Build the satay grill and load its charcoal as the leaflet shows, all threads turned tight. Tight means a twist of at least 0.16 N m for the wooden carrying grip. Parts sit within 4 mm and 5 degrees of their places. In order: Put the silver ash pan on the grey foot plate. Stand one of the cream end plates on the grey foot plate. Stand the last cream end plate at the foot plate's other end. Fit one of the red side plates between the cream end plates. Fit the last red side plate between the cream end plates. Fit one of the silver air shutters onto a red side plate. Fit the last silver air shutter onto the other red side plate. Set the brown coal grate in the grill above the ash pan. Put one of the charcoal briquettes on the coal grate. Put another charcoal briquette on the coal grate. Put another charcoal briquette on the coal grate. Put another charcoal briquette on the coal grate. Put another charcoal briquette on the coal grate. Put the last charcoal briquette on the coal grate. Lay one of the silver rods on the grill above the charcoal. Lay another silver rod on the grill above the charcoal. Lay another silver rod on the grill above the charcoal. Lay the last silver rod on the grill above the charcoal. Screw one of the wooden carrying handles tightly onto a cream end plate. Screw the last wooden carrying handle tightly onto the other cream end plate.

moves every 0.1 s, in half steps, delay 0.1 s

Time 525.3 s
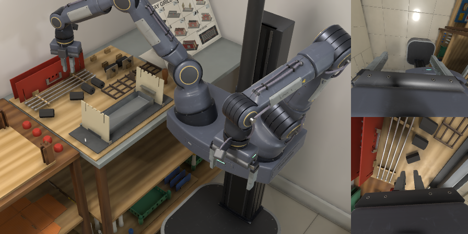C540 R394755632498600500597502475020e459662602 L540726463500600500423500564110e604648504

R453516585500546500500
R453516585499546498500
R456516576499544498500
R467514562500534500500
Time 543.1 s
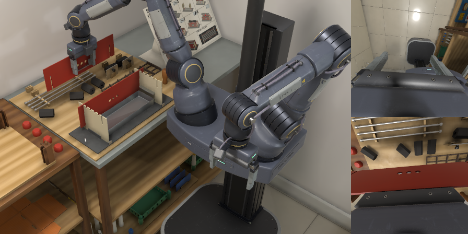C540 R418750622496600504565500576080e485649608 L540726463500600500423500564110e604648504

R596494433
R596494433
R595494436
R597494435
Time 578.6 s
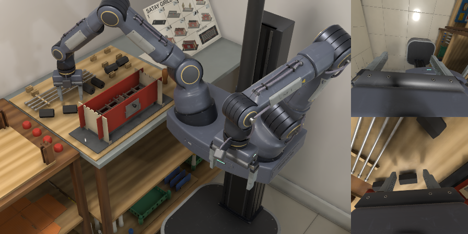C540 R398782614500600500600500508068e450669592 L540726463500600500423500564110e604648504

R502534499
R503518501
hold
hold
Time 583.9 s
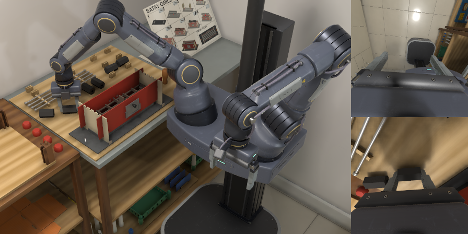C540 R397786606500600500599500512054e449671589 L540726463500600500423500564110e604648504

R512412496500506500500
R519400493500508500500
R529394487500514500500
R542398481500522500500
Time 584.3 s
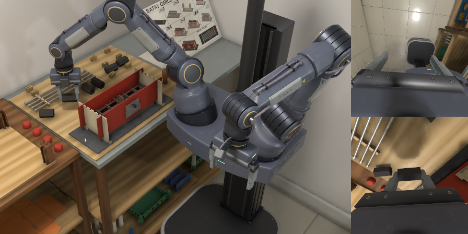C540 R400766605500600500600500506054e461660590 L540726463500600500423500564110e604648504

R558412473500532500500
R571430468500538500500
R580454463499542498500
R584472462499544498500
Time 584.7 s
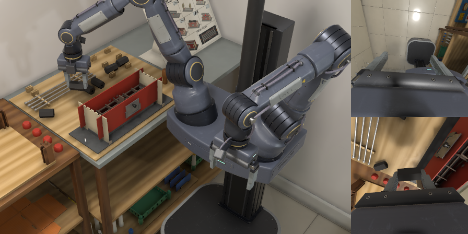C540 R414751598499600500598501480054e480649598 L541726463500600500423500564110e604648504

R586484461500546500500
R586492461500548500500
R582500463499546498500
R575504466499542498500
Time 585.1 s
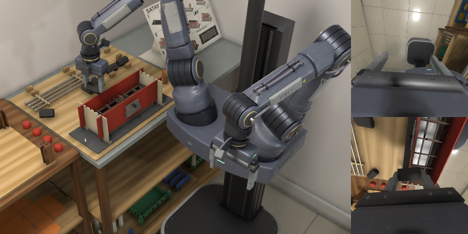C540 R432749590500600500586500449054e492649618 L541726463500600500423500564110e604648504

R557512475500532500500
R539518484500522500500
R519512493
hold
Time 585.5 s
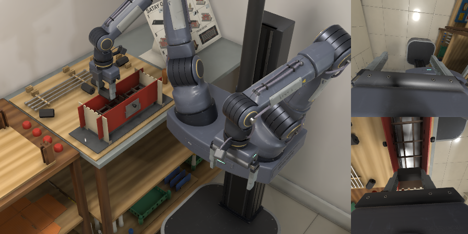C540 R440752586500600500577500436054e494650623 L541726463500600500423500564110e604648504

hold
hold
R500524500
R500550500
R501566502
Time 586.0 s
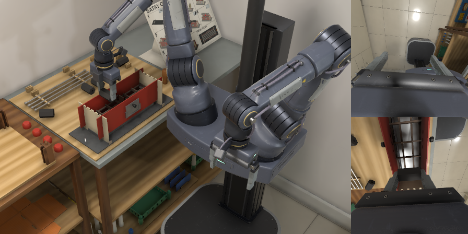C540 R440755586500600500577500436054e492649617 L541726463500600500423500564110e604648504

R501572502
R501560502
R502546504
R501522502
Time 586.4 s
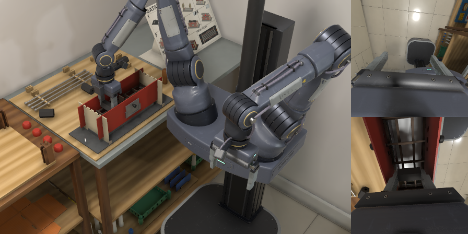C540 R440769586500600500577500436054e484648600 L541726463500600500423500564110e604648504

R501508502
hold
hold
R501500502500500500510
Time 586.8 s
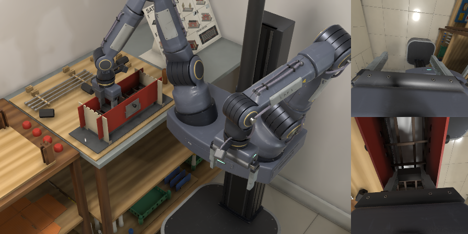C540 R440771586500600500577500436054e483648599 L541726463500600500423500564110e604648504

R501500502500500500507
hold
R503500501
hold
hold
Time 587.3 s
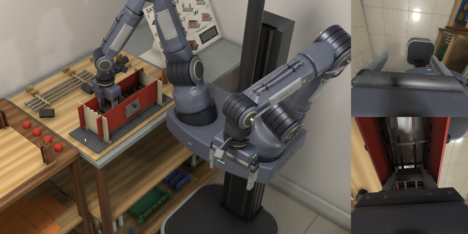C540 R440771586500600500577500436061e483648598 L541726463500600500423500564110e604648504

hold
R502474499
R502450499
R503434501
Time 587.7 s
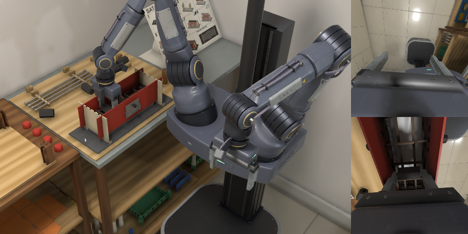C540 R440766586500600500577500436061e487648605 L541726463500600500423500564110e604648504

R502432504
R498434505
R494444514
R483462538
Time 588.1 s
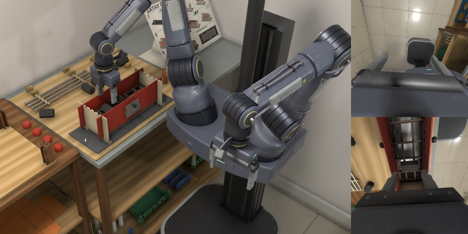C540 R439753587500600500577500436061e493650622 L541726463500600500423500564110e604648504

R468480561500500500507
R458498580e497498495
R453512592e482492464
R452520594
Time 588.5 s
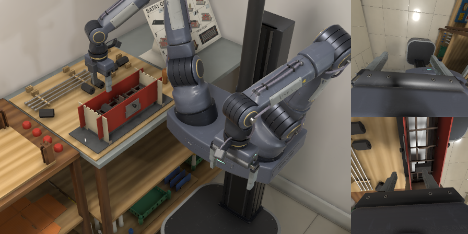C540 R431752602500600500577500436068e493650622 L541726463500600500423500564110e604648504

R452524594e433482348
R450524591e408504343
R452532587e399532403
R453538589e399546457
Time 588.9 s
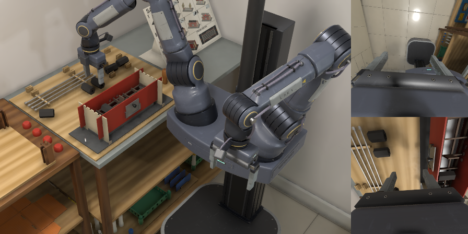C540 R421758621500600500577500436068e476651595 L541727462500600500423500564110e604648504

R453544589
R459554582
R464566575
R476562550
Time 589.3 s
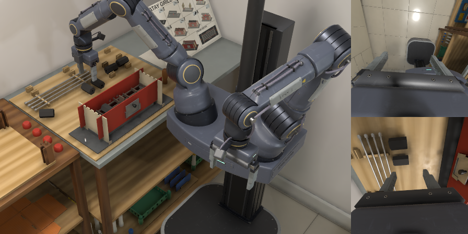C540 R412769638501600500577499436068e456664595 L540726463500600500423500564110e604648504

R489548526
R498528510
hold
hold
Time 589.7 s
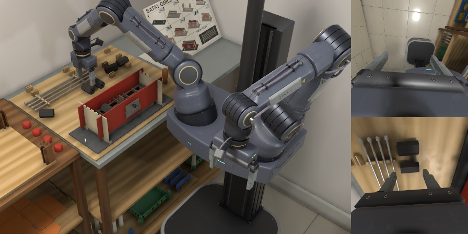C540 R410777642500600500577500436068e451669597 L540726463500600500423500564110e604648504

hold
hold
hold
R502522499
R502544499
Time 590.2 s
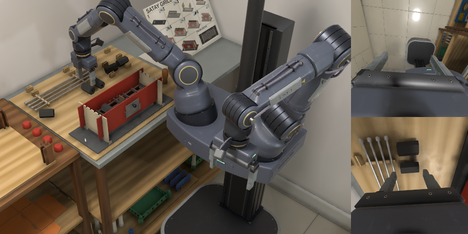C540 R410777642500600500577500436068e450670597 L540726463500600500423500564110e604648504

R503552501
R504540503
R504522500
hold
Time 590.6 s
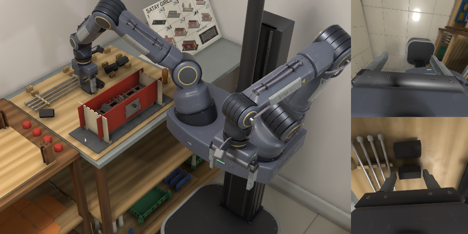C540 R410787642500600500577500436068e446674598 L540726463500600500423500564110e604648504

hold
R503498501501500502460
R501498502500500500460
R501498502500500500460
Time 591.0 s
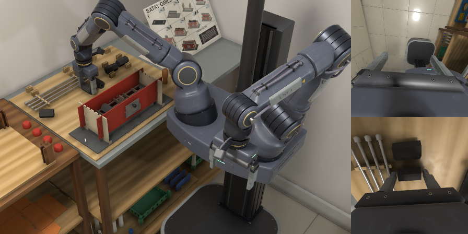C540 R410787642500600500577500436068e446674598 L540726463500600500423500564110e604648504

hold
R504498500500500500460
R502498499500500500490
R502498499500500500490
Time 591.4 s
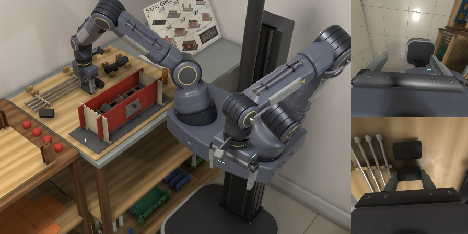C540 R410787642500600500577500436054e446674598 L540726463500600500423500564110e604648504

R503498501500500500490
hold
R503498501
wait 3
R504470498
R504440495
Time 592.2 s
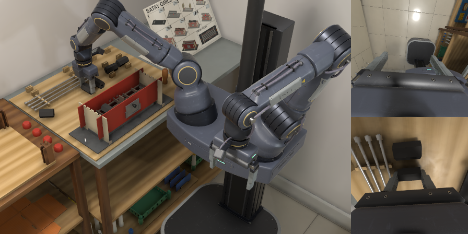C540 R410787642501600500577500436054e447673598 L540726463500600500423500564110e604648504

R513414486
R525404474
R538404456
R550414443
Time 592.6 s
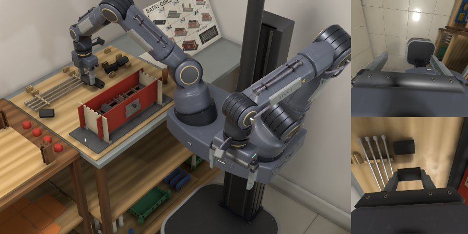C540 R413769638500600501577500436054e461660595 L540726463500600500423500564110e604648504

R559430431e616430521
R565444424e635440575
R569458420499500498500e638466629
R569466420e621496645
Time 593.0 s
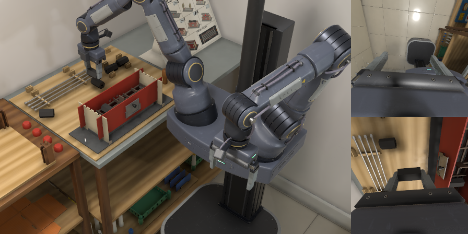C540 R425755623500600500577500436054e488648609 L541726463500600500423500564110e604648504

R568470418
R570474417
R568484418
R564494422
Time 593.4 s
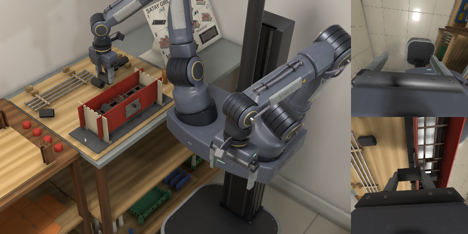C540 R439750606500600501577501436054e504651629 L541726463500600500423500564110e604648504

R548508444
R528518468
R512516487
R504506495500500500500
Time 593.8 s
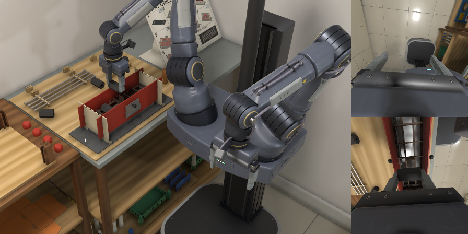C540 R448752596500600500577500436054e504651629 L541726463500600500423500564110e604648504

hold
hold
R501524502
R501548502
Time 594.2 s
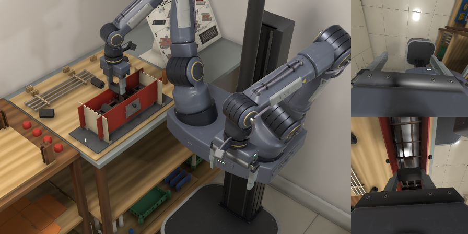C540 R448753595500600500577500436054e503651628 L541726463500600500423500564110e604648504

R500568500
R500572500
R501562502
R501546502
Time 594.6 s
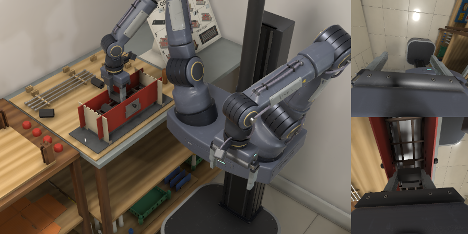C540 R448767595501600501577500436054e492648615 L541726463500600500423500564110e604648504

R503524501
hold
hold
hold
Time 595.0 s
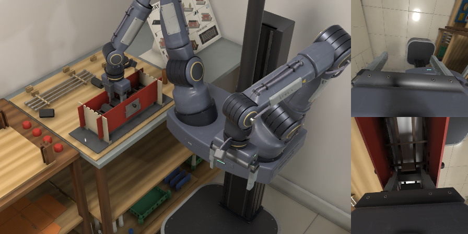C540 R448771595500600501577500436054e489648611 L541726463500600500423500564110e604648504

R501500502500500500510
R501500502500500500507
hold
hold
hold
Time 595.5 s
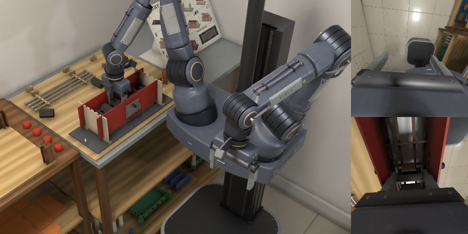C540 R447771596500600501577500436061e489648611 L541726463500600500423500564110e604648504

hold
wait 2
R502476499
R502450499
R503432501
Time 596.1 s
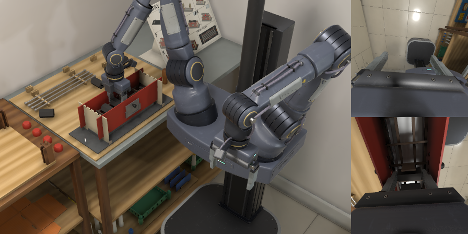C540 R447768595500600501577500436061e494648617 L540726463500600500423500564110e604648504

R502432504e553516574
R499436507
R496446513
R483464538
